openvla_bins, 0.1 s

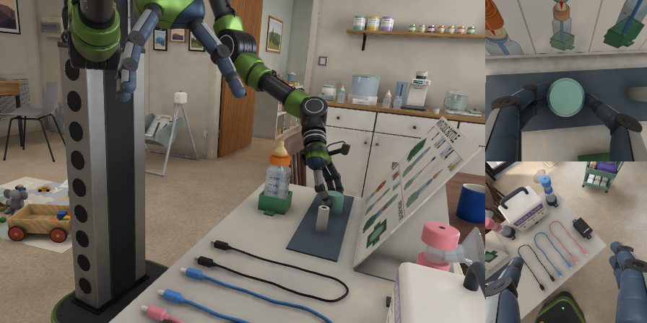R -69 -93 429, 21 97 -15, -83 9 -55, 126, tips 0 -75 146, 12 74 147, -12 74 147. L 233 96 917, 32 95 3, -50 20 -84, 47, tips 0 32 145, 12 -31 147, -12 -31 146. Camera 369, 7 -96 -28

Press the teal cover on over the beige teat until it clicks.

128 128 128 128 128 128 255 128 128 128 128 128 128 128 128 128 128 128 128 128 128 128 63 128 116 125 128 136 126 128 136 126
